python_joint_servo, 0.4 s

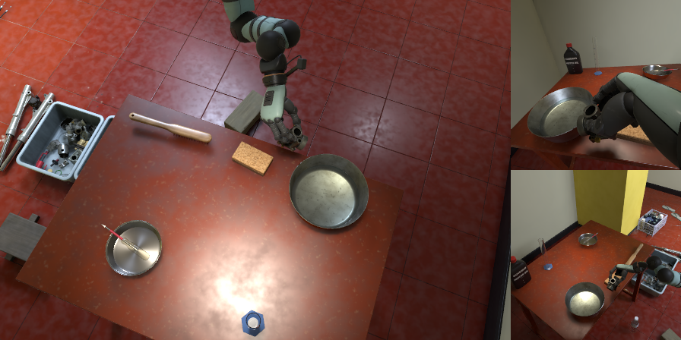R joints -56 19 117 66 -66 3, 419 401 153, 18 66 -73, 98 -16 10, 21, tips 15 26 124, 22 62 125, 5 63 125, -12 42 56, -28 40 51. Torso joints 152. Base. Camera 926 473 1087, -36 -13 -92, -35 93 1
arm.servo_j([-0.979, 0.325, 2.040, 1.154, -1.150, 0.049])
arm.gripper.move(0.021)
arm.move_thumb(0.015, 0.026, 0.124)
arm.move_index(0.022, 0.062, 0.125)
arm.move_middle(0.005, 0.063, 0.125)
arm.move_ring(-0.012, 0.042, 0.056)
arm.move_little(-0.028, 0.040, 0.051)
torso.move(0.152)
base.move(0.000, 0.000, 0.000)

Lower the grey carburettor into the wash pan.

arm.servo_j([-0.978, 0.331, 2.036, 1.159, -1.150, 0.043])
arm.gripper.move(0.007)
arm.move_thumb(0.017, 0.046, 0.119)
arm.move_index(0.021, 0.054, 0.123)
arm.move_middle(0.005, 0.054, 0.121)
arm.move_little(-0.027, 0.040, 0.051)
